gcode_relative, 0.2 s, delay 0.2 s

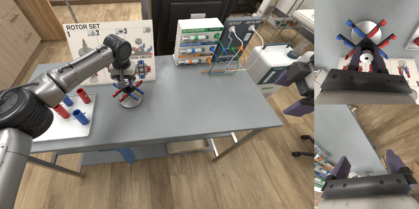R 454 -363 291, 1 1 -100, -96 27 -1, 94. L 668 124 127, 0 0 -100, 7 100 0, 31. Base. Camera 232 -2 584, 57 -1 -82, -2 -100 0

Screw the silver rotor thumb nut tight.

T2 G91 G1 X0.0 Y0.0 Z0.0 A0.0 B0.0 C-1.4 S27.8
